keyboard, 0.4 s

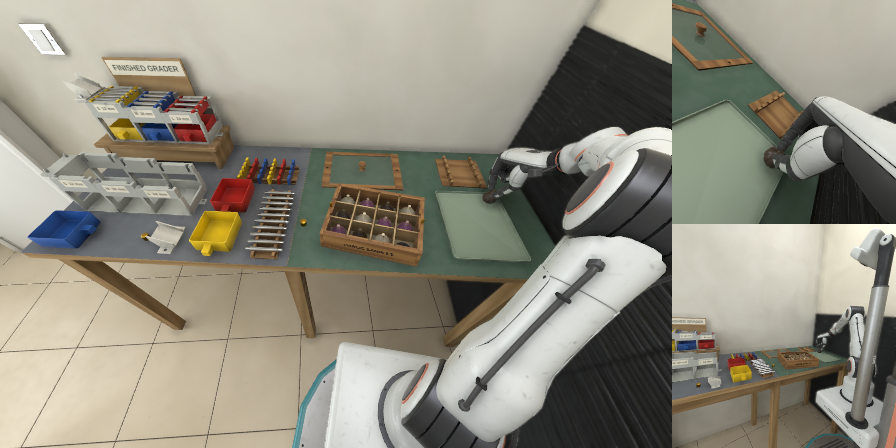R 523 558 605, -1 100 9, -19 -9 98, 0, tips 21 52 176, 23 80 178, 9 62 102, -14 57 90, -30 56 81. Base. Camera 614, 0 77 64, 100 0 0

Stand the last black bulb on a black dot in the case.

> d1 r4 middle 0 1 -6 ring -1 1 -6 little 0 1 -4
